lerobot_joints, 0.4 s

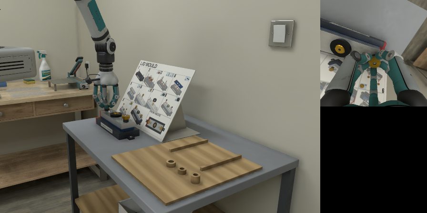R joints -3 51 97 0 33 -26, 607 30 90, -1 0 -100, 88 48 -1, 27, tips 0 -19 147, 20 -8 147, 14 19 147, -13 17 146, -17 -6 146. Torso joints 841. Base. Camera -347 -787 413, 84 48 -26, 50 -87 1
{"j1.pos": -3.1, "j2.pos": 50.7, "j3.pos": 96.7, "j4.pos": 0.2, "j5.pos": 33.1, "j6.pos": -25.9, "grip.pos": 17, "thumb_x.pos": 0.0, "thumb_y.pos": -19.1, "thumb_z.pos": 147.0, "index_x.pos": 20.1, "index_y.pos": -7.7, "index_z.pos": 146.8, "middle_x.pos": 14.0, "middle_y.pos": 18.6, "middle_z.pos": 147.0, "ring_x.pos": -12.6, "ring_y.pos": 17.4, "ring_z.pos": 145.9, "little_x.pos": -17.2, "little_y.pos": -6.0, "little_z.pos": 145.9, "t1.pos": 841.5, "forward.pos": 0.0, "left.pos": 0.0, "turn_left.pos": 0.0}

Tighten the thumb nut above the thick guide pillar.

{"j1.pos": -3.2, "j2.pos": 50.8, "j3.pos": 96.5, "j4.pos": 0.0, "j5.pos": 32.6, "j6.pos": 24.5, "grip.pos": 7, "thumb_x.pos": 0.0, "thumb_y.pos": -7.7, "thumb_z.pos": 141.5, "index_x.pos": 6.2, "index_y.pos": -2.4, "index_z.pos": 139.7, "middle_x.pos": 6.5, "middle_y.pos": 6.8, "middle_z.pos": 140.9, "ring_x.pos": -5.7, "ring_y.pos": 8.1, "ring_z.pos": 140.2, "little_x.pos": -8.3, "little_y.pos": -2.7, "little_z.pos": 141.0, "t1.pos": 841.4, "forward.pos": 0.1, "left.pos": 0.1, "turn_left.pos": 0.0}
